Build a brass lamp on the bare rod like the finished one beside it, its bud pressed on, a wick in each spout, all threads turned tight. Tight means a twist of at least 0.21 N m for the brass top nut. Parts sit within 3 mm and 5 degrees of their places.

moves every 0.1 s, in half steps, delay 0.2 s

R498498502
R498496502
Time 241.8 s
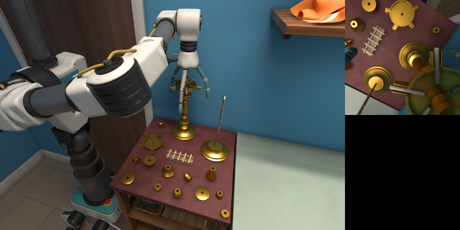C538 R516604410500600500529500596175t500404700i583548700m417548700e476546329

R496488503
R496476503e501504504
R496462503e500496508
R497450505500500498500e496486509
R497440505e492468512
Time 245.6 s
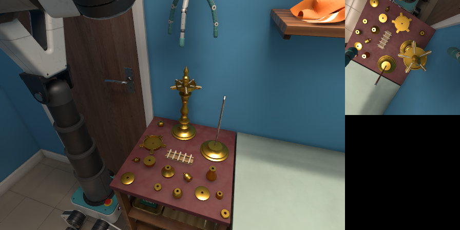C538 R516542410500600500529500596175t500404700i583548700m417548700e474502336

R476516425504524497500t500512500i490494500m510494500e471460394
R467548401504532497500t500511500i491495500m509494500e460466367
R461586394504536499500t500511500i490495500m510494500e455496362
R459614400504534501500t500511500i490495500m510495500e455534375
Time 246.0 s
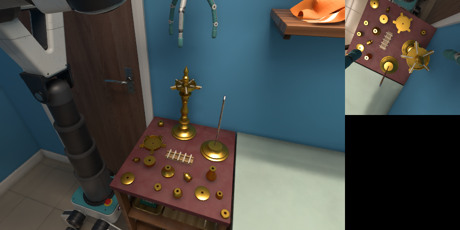C538 R515542406501600501535499594160t500414700i575543700m425543700e472499329

R462634416502530502500t500511500i491494500m510495500e460562396
R465644430500526502500t500511500i491494500m510495500
R467650442498522502500t500511500i491494500m509494500
R467652448498520502500t500511500i490495500m509494500
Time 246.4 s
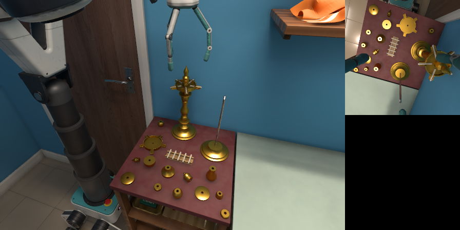C538 R510557389502600503551497586132t500428700i563537700m437537700e465501308

R467654450498518502500t500511500i490495500m510494500
R467656452498518502500t500511500i490494500m510494500
R469656451496520503500t500511500i490494500m510494500
R468658454496520503500t500501500i499499500m501500500e456598464
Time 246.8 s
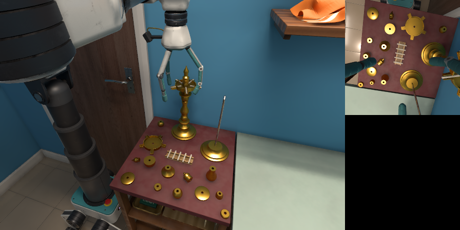C538 R505581380501600502561498579105t500442700i551530700m449529700e460514299

R469656451496522501500t500513498i484491498m516491498
R469656451498522500500t500502500i498499500m502499500
R469656449498524500500t500504500i497498500m503498500
R468656447498524500500
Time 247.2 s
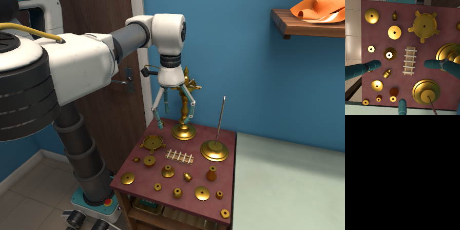C538 R500606372500600500569500572085t500451699i542525700m458524700e454529293

R468654447498526500500
R471648451498524500500e452568484
R478626462498520498500e461556490
R484600473498514498500e473542498
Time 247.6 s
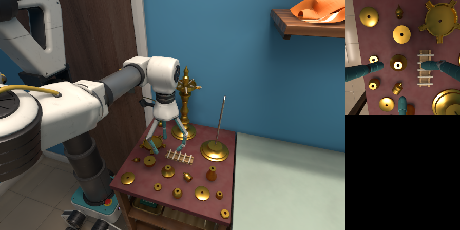C538 R496630364499600500578501563078t500455699i539522700m461522700e446542289

R491562486
hold
hold
R496502501500502500500
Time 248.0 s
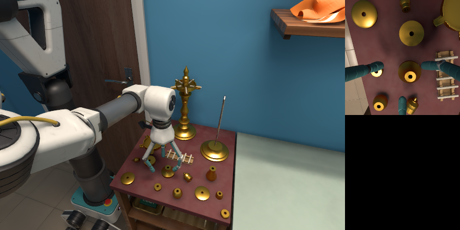C538 R493648358499600499583502555078t500455700i539522700m461522700e441550289

hold
R498498502
hold
hold
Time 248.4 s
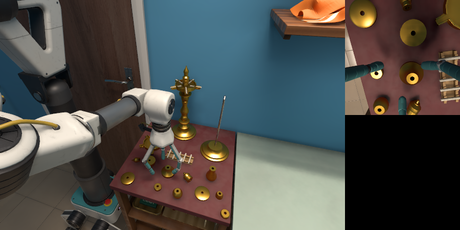C538 R493650357499600499584501554078t500455700i539522700m461522700e440551289

R499496504
R499496506
hold
R499496504
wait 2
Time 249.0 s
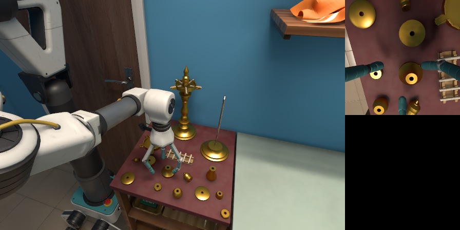C538 R493649358499600499584501554078t500455700i539522700m461522700e441551289

R498512502
R498528502
R498542502
R500548502
R501548504
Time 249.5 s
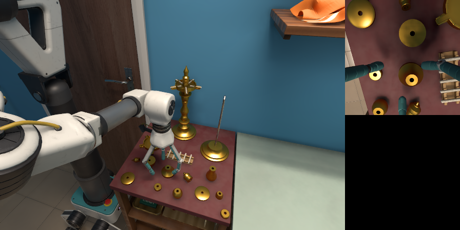C538 R493652358499600499584502554078t500455700i539522700m461522700e441551289

R499544504
R498532502
hold
hold
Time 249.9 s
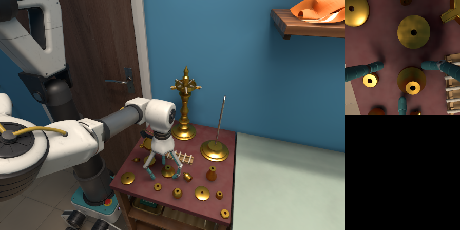C538 R493659358499600499584502554078t500455700i539522700m461522700e440555292

hold
hold
Ri484491500m516491500
Ri483491500
Ri487493500m513493500
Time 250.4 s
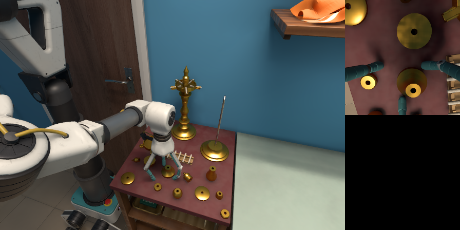C538 R493661358499600499584501554077t500455700i539522699m461522700e440556292

Ri496500500m505500500
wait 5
Ri494498498m505498498
Ri491497497m507498497
Ri488496497m510497496
Ri485495497m513496496
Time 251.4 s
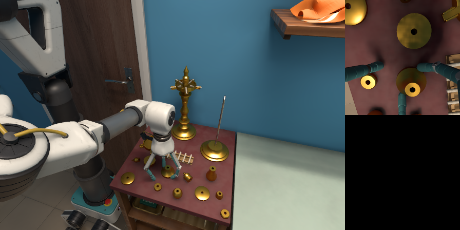C538 R493660358499600499584501554066t500455700i532518700m468518700e440556292

Ri483495497m515496497
Ri481494498m518496498
hold
hold
